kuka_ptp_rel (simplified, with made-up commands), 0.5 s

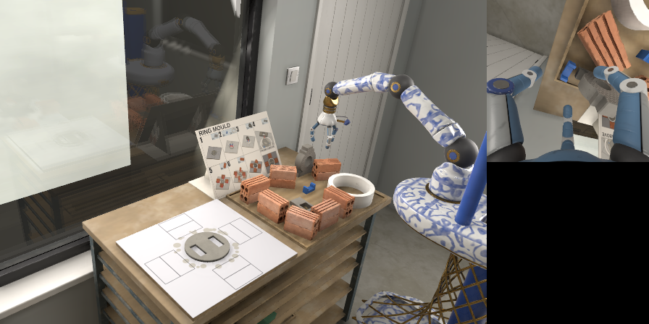R joints 7 56 10 59 -9 66 -82, 663 -28 153, -2 0 -100, 12 99 0, 89, tips 0 -53 147, 46 26 147, -46 26 147. Torso joints 587. Base. Camera -397 1573 984, 62 -63 -46, -68 -73 7

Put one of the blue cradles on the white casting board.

PTP_REL {A1 -0.19, A2 10.39, A3 -0.54, A4 -7.47, A5 -0.57, A6 -2.85, A7 -0.32}
GRIP(89.9)
